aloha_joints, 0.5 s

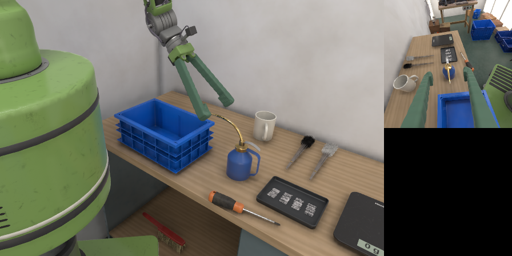R joints 35 58 105 115 -50 -22, 340 -456 1009, -50 -50 -70, -70 71 0, 108. Torso joints 215. Camera -438 -278 1387, 86 -11 -50, -12 -99 3
[0.604, 1.007, 1.839, 2.013, -0.881, -0.380, 0.77, 0.215]

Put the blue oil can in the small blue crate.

[0.705, 1.165, 1.771, 1.854, -0.820, -0.279, 0.75, 0.215]
